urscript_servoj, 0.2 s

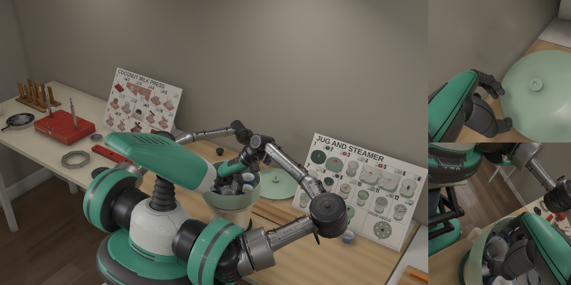R joints 125 43 -92 112 140 -73 -53, 362 -20 228, 0 0 -100, -49 87 0, 26, tips 14 19 124, 15 75 125, 6 45 62, -10 43 56, -22 42 51. L joints 106 15 -104 44 94 -48 13, 756 96 74, -1 0 -100, -95 31 0, 43, tips 15 -18 124, 24 -75 126, 6 -76 125, -10 -40 66, -22 -39 60. Torso joints 177. Base. Camera -666 -752 1234, 67 51 -54, 60 -80 -2
servoj([2.1835, 0.7487, -1.6135, 1.9464, 2.4380, -1.2681, -0.9296]) # right
rq_move(186) # right
set_thumb([0.014, 0.019, 0.124]) # right
set_index([0.015, 0.075, 0.125]) # right
set_middle([0.006, 0.045, 0.062]) # right
set_ring([-0.010, 0.043, 0.056]) # right
set_little([-0.022, 0.042, 0.051]) # right
servoj([1.8440, 0.2633, -1.8082, 0.7666, 1.6358, -0.8320, 0.2336]) # left
rq_move(140) # left
set_thumb([0.015, -0.018, 0.124]) # left
set_index([0.024, -0.075, 0.126]) # left
set_middle([0.006, -0.076, 0.125]) # left
set_ring([-0.010, -0.040, 0.066]) # left
set_little([-0.022, -0.039, 0.060]) # left
set_torso([0.177])
set_base([0.000, 0.000, 0.0000])

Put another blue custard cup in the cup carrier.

servoj([2.1813, 0.7491, -1.6142, 1.9485, 2.4345, -1.2654, -0.9299]) # right
rq_move(187) # right
set_thumb([0.014, 0.018, 0.124]) # right
set_index([0.015, 0.076, 0.125]) # right
set_middle([0.006, 0.044, 0.063]) # right
set_ring([-0.011, 0.043, 0.056]) # right
servoj([1.8441, 0.2639, -1.8083, 0.7678, 1.6356, -0.8317, 0.2342]) # left
set_index([0.024, -0.076, 0.126]) # left
set_ring([-0.010, -0.040, 0.065]) # left
set_little([-0.021, -0.039, 0.060]) # left
set_base([0.000, 0.000, -0.0001])
